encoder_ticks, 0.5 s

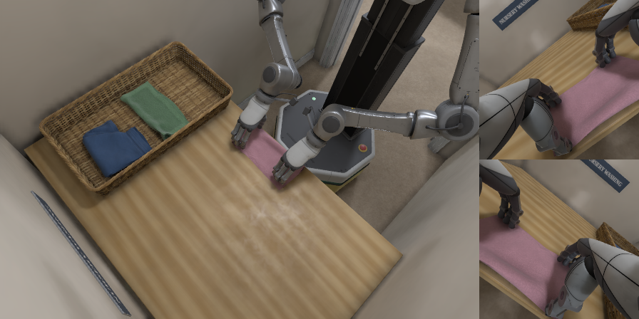R joints 34 14 -70 79 0 -60 72, 603 36 16, 2 2 -100, 98 17 2, 86, tips 10 -1 133, 25 101 135, 7 102 136, -11 102 132. L joints 18 35 -55 96 -1 -59 70, 579 205 17, 2 -2 -100, -100 -6 -2, 76, tips 11 -5 134, 25 -97 135, 6 -97 135, -12 -97 131. Torso joints 893. Base. Camera 1070 496 1089, -31 -34 -89, -80 60 6
2438,2206,1253,2941,2052,1361,2870,86,10,-1,133,25,101,135,7,102,136,-11,102,132,2251,2450,1425,3139,2038,1380,2846,76,11,-5,134,25,-97,135,6,-97,135,-12,-97,131,893,0,0,2048

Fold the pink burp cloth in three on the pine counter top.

2441,2213,1260,2967,2060,1340,2861,85,10,0,133,25,102,135,7,101,135,-11,102,132,2253,2457,1430,3163,2046,1361,2841,76,11,-4,134,25,-97,135,6,-97,135,-12,-97,131,893,0,0,2048
